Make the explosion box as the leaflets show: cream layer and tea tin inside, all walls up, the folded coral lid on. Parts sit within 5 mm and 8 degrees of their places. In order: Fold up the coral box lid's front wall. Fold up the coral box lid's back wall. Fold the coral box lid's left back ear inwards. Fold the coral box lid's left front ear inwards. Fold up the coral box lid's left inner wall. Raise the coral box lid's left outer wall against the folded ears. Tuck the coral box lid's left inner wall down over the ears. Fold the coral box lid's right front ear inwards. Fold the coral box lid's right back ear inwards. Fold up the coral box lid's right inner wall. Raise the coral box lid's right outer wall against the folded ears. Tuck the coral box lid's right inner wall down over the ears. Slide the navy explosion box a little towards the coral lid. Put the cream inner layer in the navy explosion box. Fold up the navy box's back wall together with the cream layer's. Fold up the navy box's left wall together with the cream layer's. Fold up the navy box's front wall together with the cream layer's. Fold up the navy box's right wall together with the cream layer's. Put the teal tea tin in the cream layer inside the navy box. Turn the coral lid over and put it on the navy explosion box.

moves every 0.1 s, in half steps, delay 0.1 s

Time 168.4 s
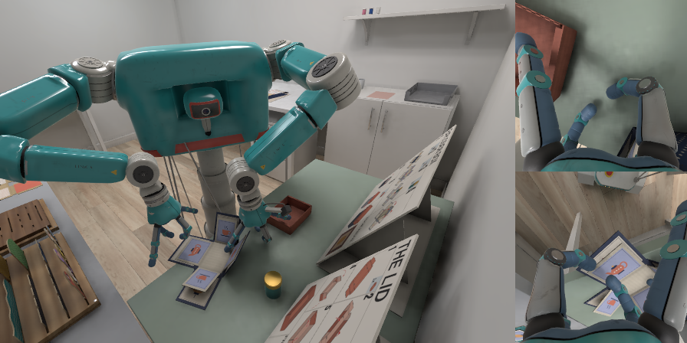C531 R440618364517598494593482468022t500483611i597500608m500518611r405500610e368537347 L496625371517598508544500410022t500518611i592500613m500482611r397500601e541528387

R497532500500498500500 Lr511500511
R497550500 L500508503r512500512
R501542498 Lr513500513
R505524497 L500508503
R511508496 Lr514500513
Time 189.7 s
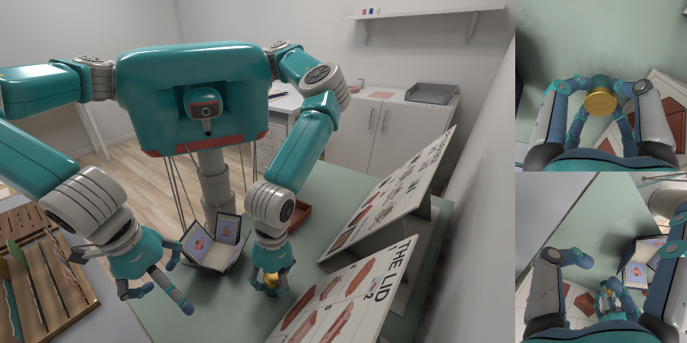C531 R451596318514598515565480573029t500479611i596500609m500521611r404500609e384519343 L501619331500600500589500545034t500522623i524500623m500475623r476500623e536532386

L499484502i487500495r514500494e500484500
L499466502m500513495
L502436501
L500414503
L491412508
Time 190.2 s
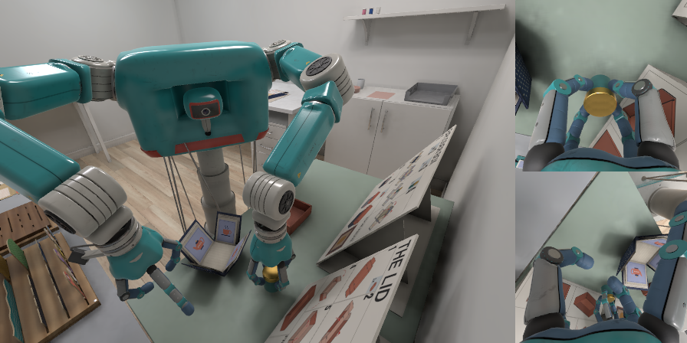C531 R451596318514598515565480573029t500479611i596500609m500521611r404500609e384519343 L501610331500600500589500545032t500521623i523500623m500475623r477500623e539523386

Re498500499 L479426516e505444504
L464446527
L448464537
L433482548
L425494555500500503500
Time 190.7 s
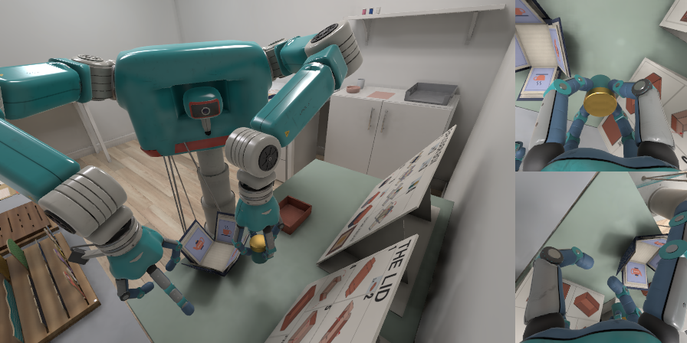C531 R451596318514598515565480573029t500479611i596500609m500521611r404500609e384519343 L492595338501600500589500545032t500521623i523500623m500475623r477500623e537511387

L421500557e467484496
L421502557e455484494
L421502559e453488494
L425500555e454492495
L455498535
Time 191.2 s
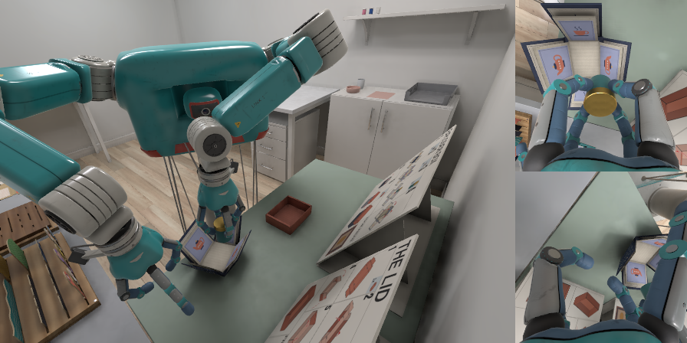C531 R451596318514598515565480573029t500479611i596500609m500521611r404500609e384519343 L471596354500600500589500545032t500521623i523500623m500475623r477500623e526508385

hold
L499498502
hold
L499502502
L502522501
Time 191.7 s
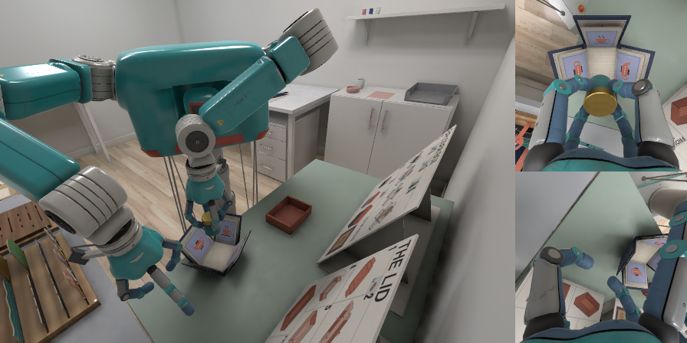C531 R451596318514598515565480573029t500479611i596500609m500521611r404500609e384519343 L467596356500600500589500545032t500521623i523500623m500475623r477500623e525508385

L502544501
L502554501
L502556501
L500552503e488532495
L500544503
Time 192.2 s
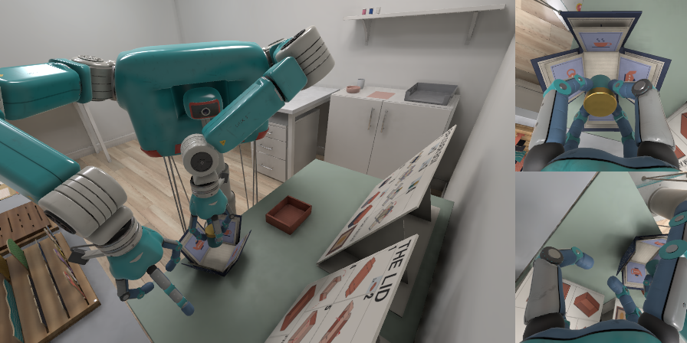C531 R451596318514598515565480573029t500479611i596500609m500521611r404500609e384519343 L468609356500600500589500545032t500521623i523500623m500475623r477500623e523518384

L500534500
L502526501
L500518503
L499512502
hold
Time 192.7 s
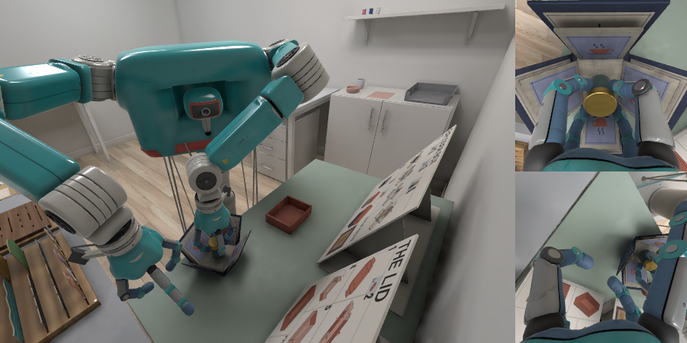C531 R451596318514598515565480573029t500479611i596500609m500521611r404500609e384519343 L468618357500600500589500545032t500521623i523500623m500475623r477500623e521523384

Lt500494497i490500496m500510496r510500496
Lt500498499i497500499m500503499r503500499
Lt500501500i501500500m500499500r499500500
Lt500502500i502500500m500498500r498500500
Lt500503500i503500500m500497500r497500500
Lt500504500i504500500m500496500r496500500
Lt500510500i509500500m500491500r491500500
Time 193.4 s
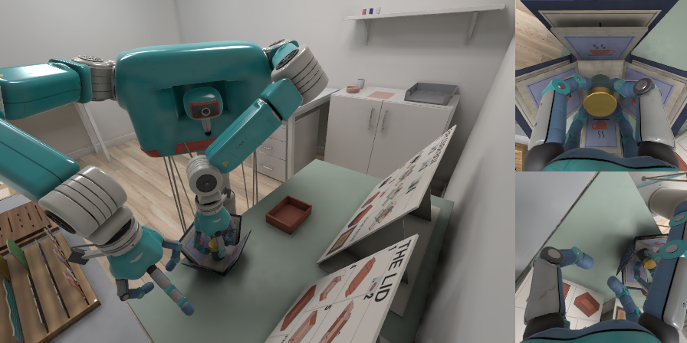C531 R451596318514598515565480573029t500479611i596500609m500521611r404500609e384519343 L468618356500600500589500545038t500524623i526500623m500472623r474500623e521523384

Lm500494500
Lt500507500i506500500
hold
L499492502
L499454502i501500500
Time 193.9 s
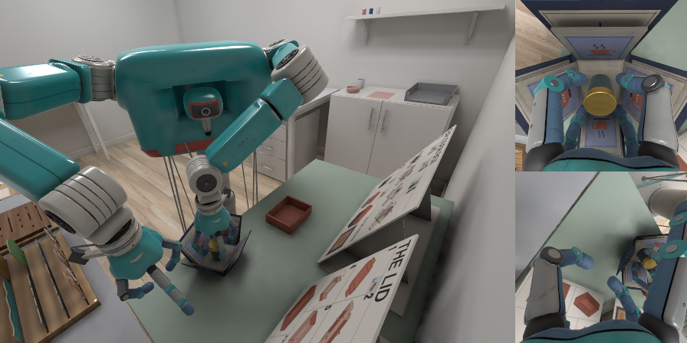C531 R451596318514598515565480573029t500479611i596500609m500521611r404500609e384519343 L468618356500600500589500545055t500534623i534500623m500466623r466500623e521523384

L499412502e515438504
L502394501e513426506
L505400507500494500500t500503500i504500500m500496500r497500500
L528442523500468500500
L555488541502442501500t500504500i504500500m500495500r496500500
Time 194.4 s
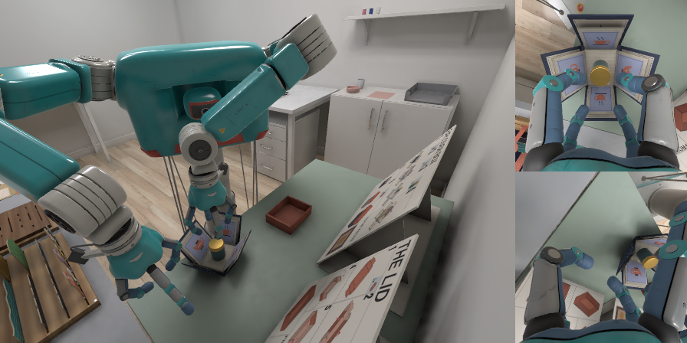C531 R451596318514598515565480573029t500479611i596500609m500521611r404500609e384519343 L469596357500600499587501550058t500536623i536500623m500464623r464500623e528506386

L568508549502430501500t500505500i505500500m500495500r495500500e550468516
L570510551502426501500e543466518
L570510551500426500500t500506500i506500500m500494500r494500500
L570510551501426498500t500504500i504500500m500496500
L568510549502426501500t500506500i506500500m500493500r493500500
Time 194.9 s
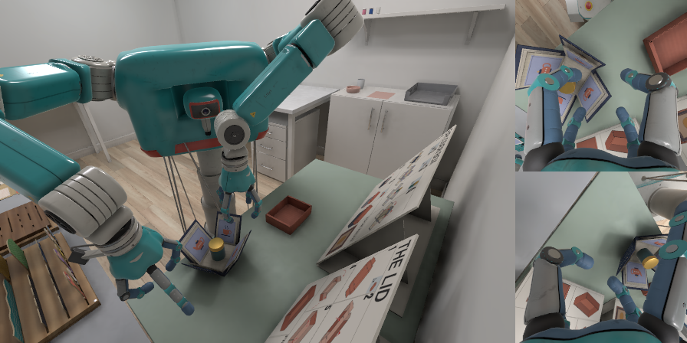C531 R451596318514598515565480573029t500479611i596500609m500521611r404500609e384519343 L488599370500600499538501593071t500543623i542500623m500458623r458500623e541497391

L568510549502426501500t500503500i504500500m500496500r496500500
L567510551502426501500t500507500i507500500m500493500r493500500e538478524
L567510551500426500500t500503500i504500500m500496500r496500500e539482525
L568510549500426500500t500507500i507500500m500493500r493500500e548490527
L570510551502426501500t500503500i504500500m500497500r496500500e557502532
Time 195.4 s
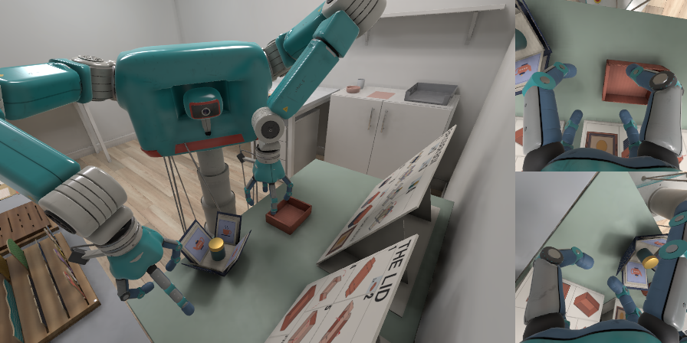C531 R451596318514598515565480573029t500479611i596500609m500521611r404500609e384519343 L506602383500600499469501595086t500550623i549500623m500450623r451500623e553493398

L570510551503426500500t500511500i511500500m500489500r489500500e580522541
L562510547501432498500t500517500i517500500m500483500r483500500e582528545
L540504531500458500500t500519500i519500500m500481500r481500500e545516530
L512500510500484500500t500512500
Lt500504500
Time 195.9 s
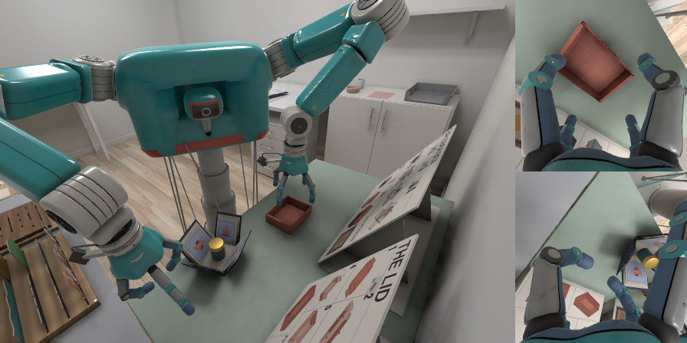C531 R451596319514598515565480573029t500479611i596500609m500521611r404500609e384519343 L521605394499600500425500566126t500570623i570500623m500430623r430500624e568496407

Lt500501500i501500500
hold
hold
L499496502
hold
L500496500
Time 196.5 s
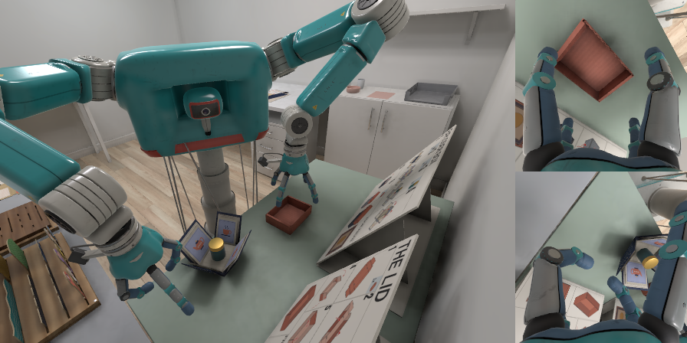C531 R451596318514598515565480573029t500479611i596500609m500521611r404500609e384519343 L521605394500600500424500565126t500573623i573500623m500427623r427500623e568496406

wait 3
Li501500499r499500499
Li507500496r493500496
Li512500494r488500494
Li516500491r483500490
Li515500491r488500493
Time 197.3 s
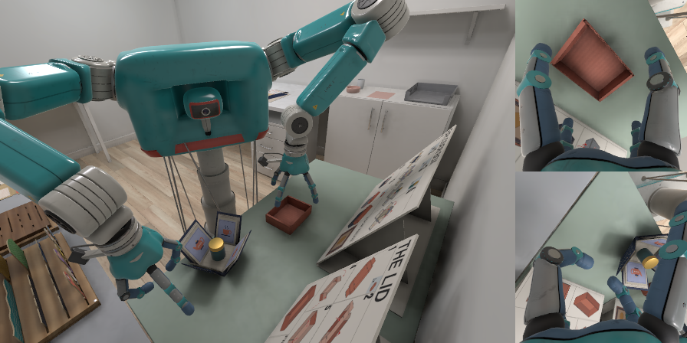C531 R451596318514598515565480573029t500479611i596500609m500521611r404500609e384519343 L521604393500600500424500565126t500573623i583500618m500427623r416500618e568496406

Li511500492r490500493
Li508500493r492500494
hold
hold
Rt500498502i499500501m500502502r501500501
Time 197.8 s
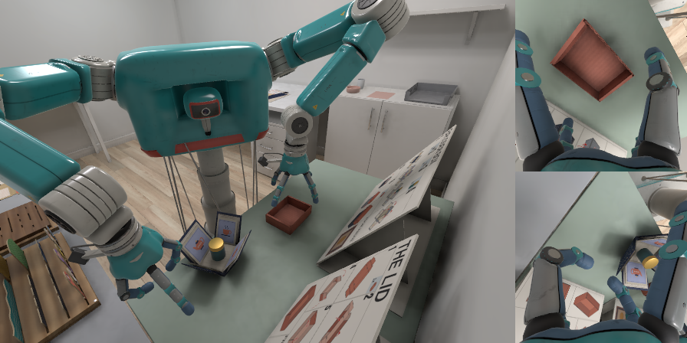C531 R451596318514598515565480573029t500479611i596500609m500521611r404500609e384519343 L521604393500600500424500565126t500573623i595500609m500427623r406500610e568496406

Rt500487509i494500505m500513509r506500505 Lr498500498
Rt500470514i485500510m500532514r514500510
Rt500458510i480500512m500543510r520500512 Lr498500498
Rt500462503i482500510m500539503r518500510 Lr497500497
Rt500476498m500525498
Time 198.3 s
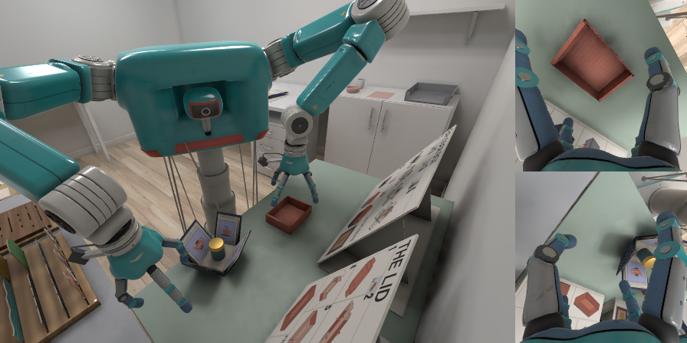C531 R451596318514598515565480573110t500438625i578500620m500561625r422500621e384519343 L521604393500600500424500565126t500573623i596500608m500427623r406500610e568496406

hold
Rm500504499
hold
L499512502t500491500m500509500r498500498
L497540503t500491501m500506501e510548488
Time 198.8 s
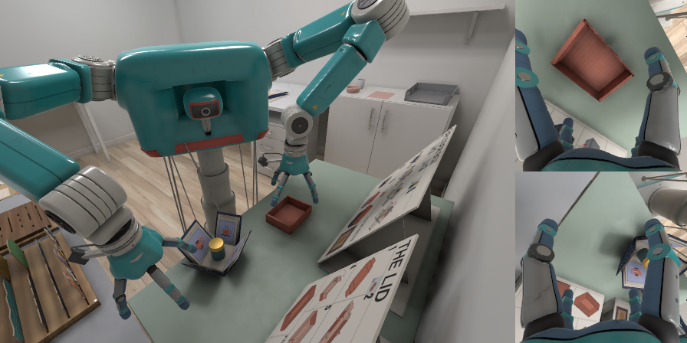C531 R451596318514598515565480573126t500427623i573500623m500573623r427500623e384519343 L521606393500600500424500565126t500571624i596500608m500429624r406500610e568497406

L497554503500502500500t500495501i499500501m500508502r499500499e512570486
L500552503t500498499i500500501m500503499r498500498
L500542503t500499499
L499536502
L499526502t500491500m500508500
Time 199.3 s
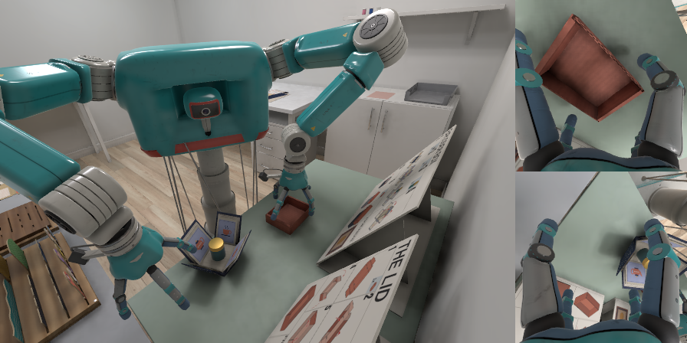C531 R451596318514598515565480573126t500427623i573500623m500573623r427500623e384519343 L521619393500600500425500566113t500564623i596500608m500437623r407500611e569511403

Lt500489500m500512500r497500497
Lm500512500
Lt500494500m500511500
Lt500495500m500509500
Lt500495500m500505500
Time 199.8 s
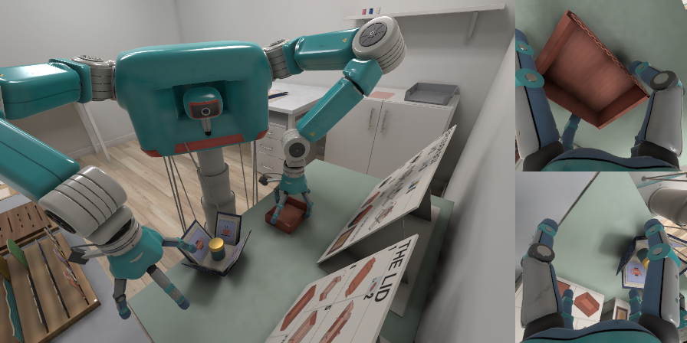C531 R451596318514598515565480573126t500427623i573500623m500573623r427500623e384519343 L521621394500600500425500566087t500552623i596500609m500451623r407500611e569513402

Lt500504500m500502500
Lt500501500i499500501m500508499r498500498
Lt500497500i495500504m500511499r502500501
Lr504500503
L499490502t500489500i495500504m500512499r505500503
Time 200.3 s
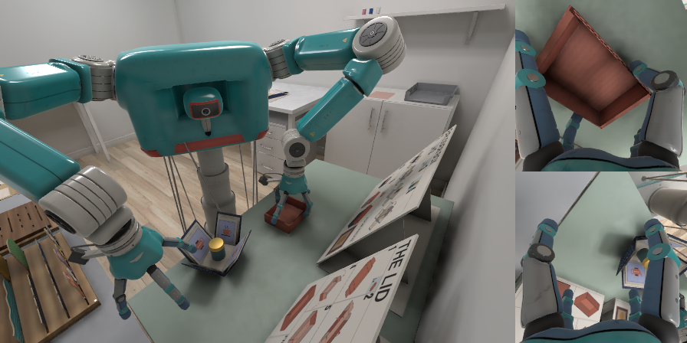C531 R451596318514598515565480573126t500427623i573500623m500573623r427500623e384519343 L521621394500600500425500566085t500554623i592500612m500455623r411500615e569513402

L499474502i495500504m500512499r503500502
L500448503495502506500i495500504r501500501
L502416504489506517500i494500504m500512499e537438555
L502398501482508527500i494500504e550424581
L498398499480510530500
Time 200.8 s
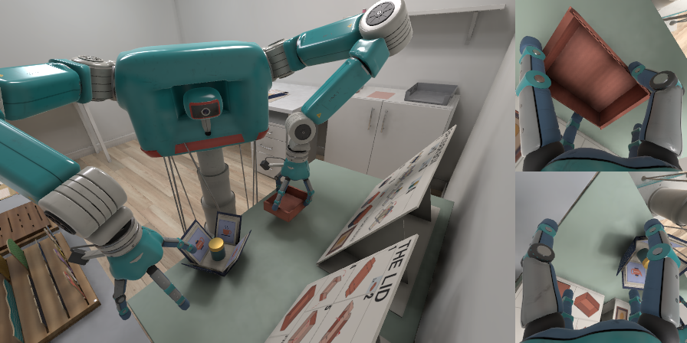C531 R451596318514598515565480573126t500427623i573500623m500573623r427500623e384519343 L521604393488599492427497569083t500552623i586500617m500456623r415500618e576500414

R505488512509506486500 L492408491477512533500i495500503
R513472532525516461500 L483426480478512536500
R517458545536522444500 L471444466474514541500
R518454549539524438500e413544516 L462462452470516545500e529532534
R521456546538522443500e425548521 L463476451471514544500e527552518
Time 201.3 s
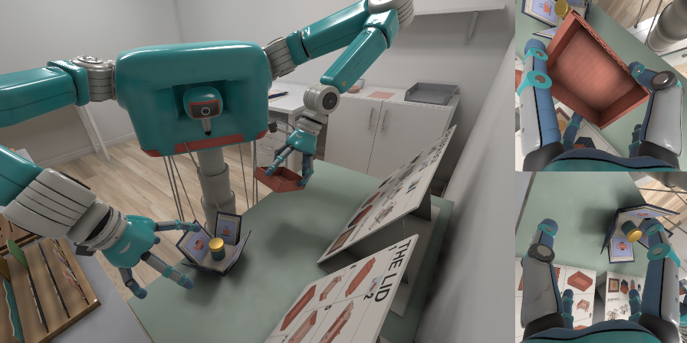C531 R455588327550580531560441555126t500427623i573500623m500573623r427500623e368526346 L514586385451584474440489579082t500552623i584500618m500456623r415500617e587496432

R521462541532520449500e439552522 L466482453472512539500e525568511
R516466537530518455500 L468486455475512536500e528590513
R513470537528516458500e456568528 L469488459477512533500e526612519
R516470534526516459500e462584533 L471488460476512532500e520622520
R516472534526516459500e468596541 L470490461476512532500
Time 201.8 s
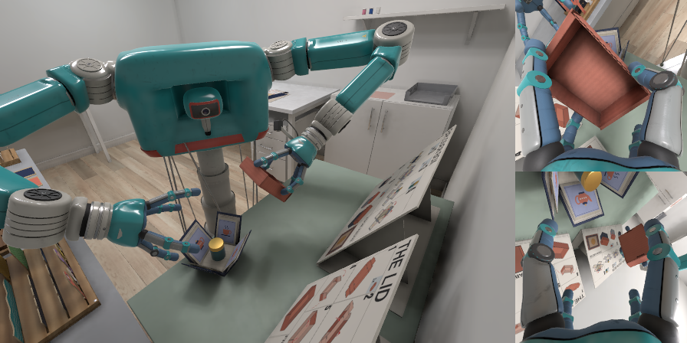C531 R461578337583541537534409525126t500427623i573500623m500573623r427500623e354543353 L504582373424555466453489588082t500552623i584500618m500456623r415500617e593521436

R518468541529518454500e478618554 L462490458475514536500
R523462548534520447500e490644578 L456486447471516544500
R516470537528516458500e500620571 L451484440467516548500t500493500m500511499
R506484515512510479500 L451482438466516550500e411674485
L465486455475510539500t500494500i498500501m500510499r499500499e418626489
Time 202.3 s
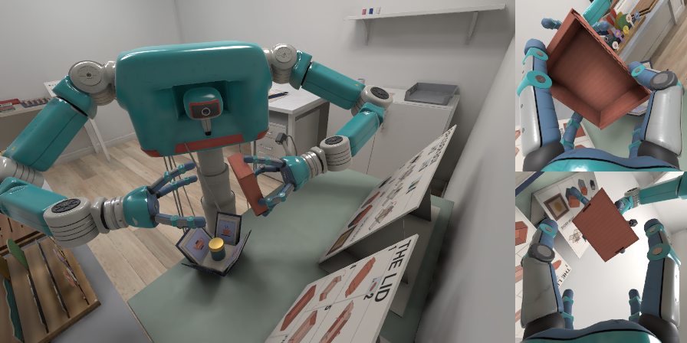C531 R465570346596500529500400500126t500427623i573500623m500573623r427500623e351570367 L492577358405509470470498595083t500552623i584500618m500456623r415500617e581566435

L484492482e459556497
Lm500509499r498500499e490512499
L500496503
hold
hold
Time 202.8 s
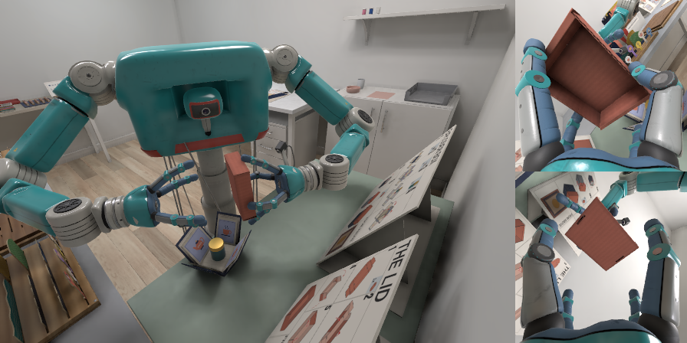C531 R465570346596500529500400500126t500427623i573500623m500573623r427500623e352570367 L490576355404500471471500596083t500552623i584500618m500456623r414500617e576573435

hold
R499498504
hold
hold
R505498504
R528500513503498497500
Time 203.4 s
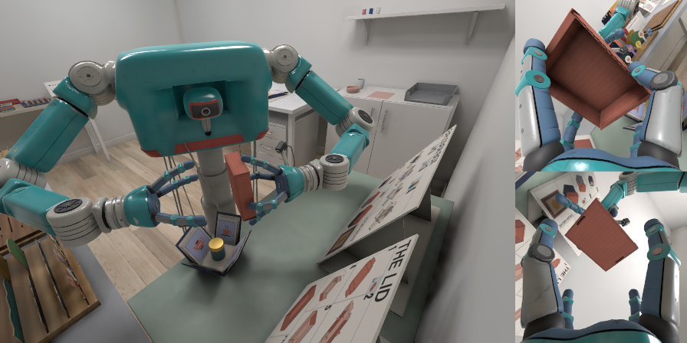C531 R466571346596500529500400500126t500427623i573500623m500573623r427500623e352571368 L490576355404500471471500596083t500552623i584500618m500456623r413500616e576573435

R553500524504496495500
R562502526502496494500 L500498500499500502500
R558500525502498494500
R546500520503498497500
R536498517e528502492
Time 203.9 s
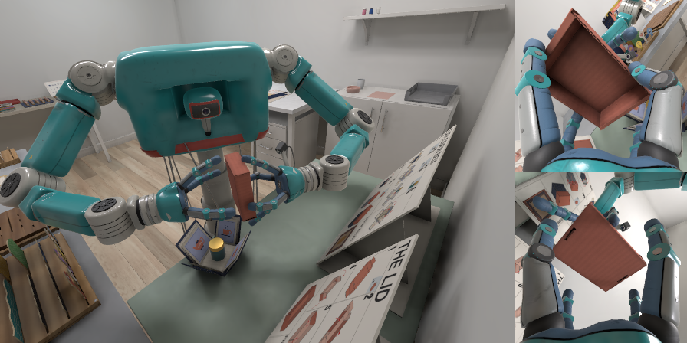C531 R480571352595495531496400497126t500427623i573500623m500573623r427500623e364576366 L490576355404500471471500596083t500552623i584500618m500456623r413500616e576573435

R528496513e521498491
R521496510e515500494
R510498506e510502498
Re503500500
hold
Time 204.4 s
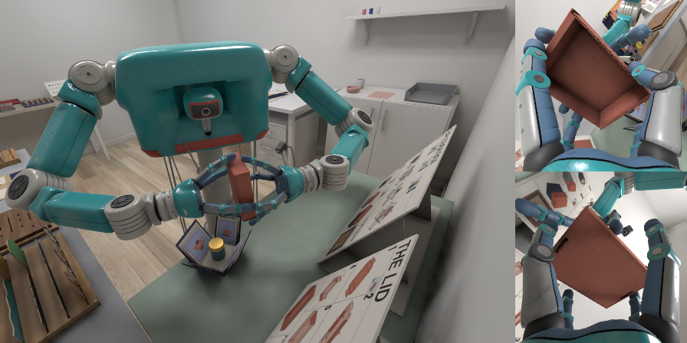C531 R485571354595495532496400497126t500427623i573500623m500573623r427500623e367576365 L490576355404500471471500596083t500552623i584500618m500456623r413500616e576573435

Rt500505500i496500500m500496500r504500500
Rt500513500i488500500m500488500r512500500
hold
Rt500510499i490500499m500490499r510500499
Rt500497500i490500499m500503500r510500499
Rt500495501i489500500r511500500
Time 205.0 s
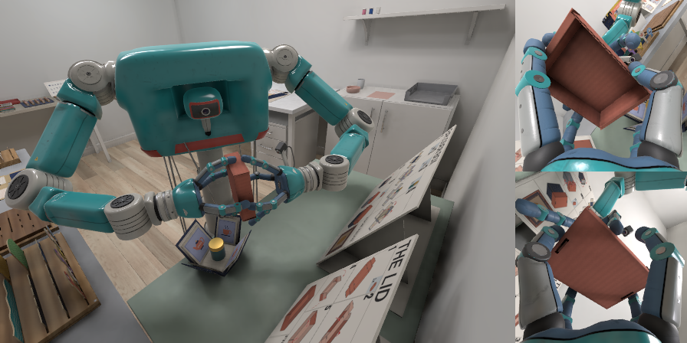C531 R485571354595495532496400497115t500437622i559500623m500565622r441500623e367576365 L490576355404499471471500596083t500552623i584500618m500456623r413500616e576573435

Ri488500500m500502501r512500500
Rt500504501i497500501m500492501r503500501
Rt500510501i494500500m500485501r507500500
Rt500512501i492500500m500482502r510500500
Rr511500500
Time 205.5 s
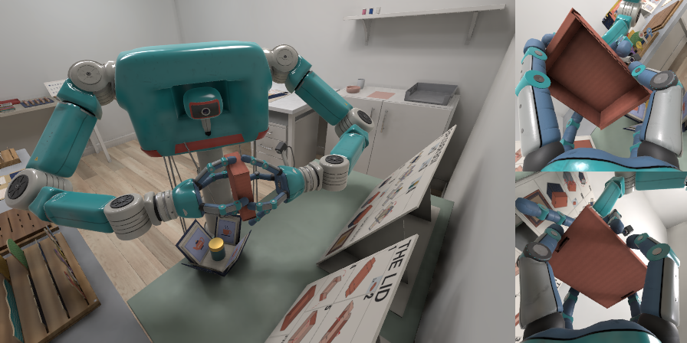C531 R485571354595495532496400497115t500436623i548500623m500564623r449500623e367576365 L490576355404500471471500596083t500552623i584500618m500456623r413500616e576573435

hold
Ri494500500 Lt500495500i498500501m500507500
Lt500498500i499500500m500502500
Lt500501500i500500501m500499500
Lt500502500m500498500
Lt500503500m500496500
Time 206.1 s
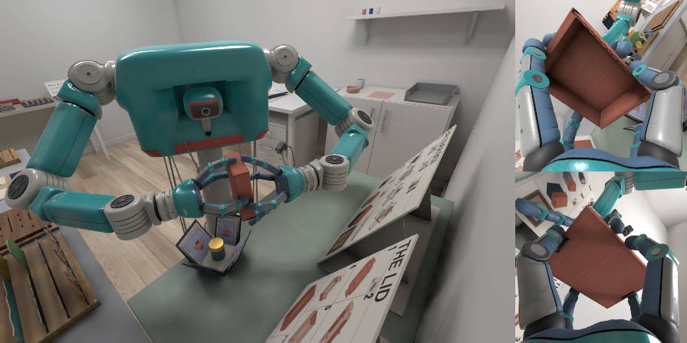C531 R485571354595495532496400497114t500436623i547500623m500564623r450500623e367576365 L490576355404499471471500596086t500554623i585500617m500455623r413500616e576573435

Lt500504500i499500500m500495500
Lt500511500i505500496m500485500r496500497
Lt500507500i507500495r494500495
Lt500502500i510500493
Li508500494r494500495
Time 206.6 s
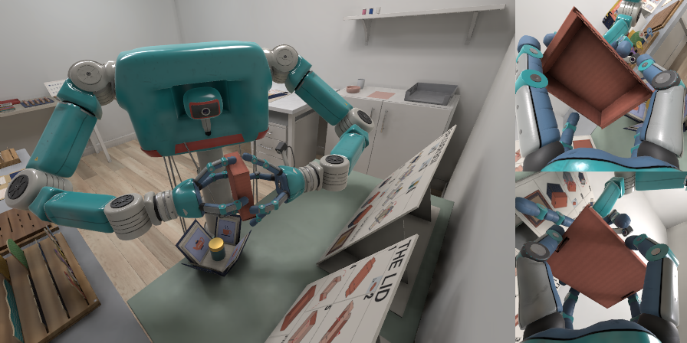C531 R485571354595495532496400497114t500436623i547500624m500564623r450500623e367576365 L490576355404499471471500596109t500563623i591500613m500441624r409500613e576573435

Lt500498500r495500496
hold
L506496505
L544496516i501500499e512504529
L576498525e521502549
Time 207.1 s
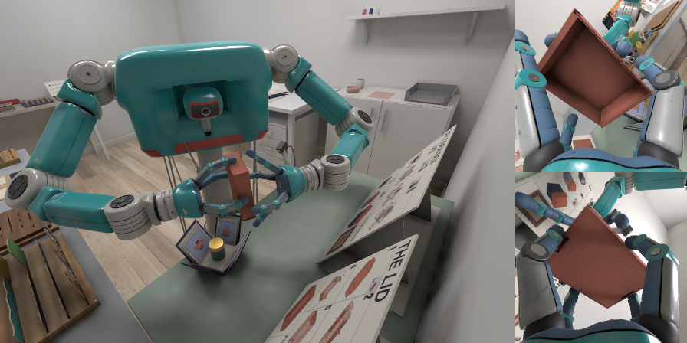C531 R485571354595495532496400497114t500436623i547500624m500564623r450500623e367576365 L494576356404499471471500596108t500561623i596500609m500439623r404500609e577573437

L559498520e516498534
Rt500510502m499485502 L519496508498502499500e504498511
R500498500501500498500m499484502
Rm499484502 L497498500500500500500i502500498
Ri494501500m498484502r510501500
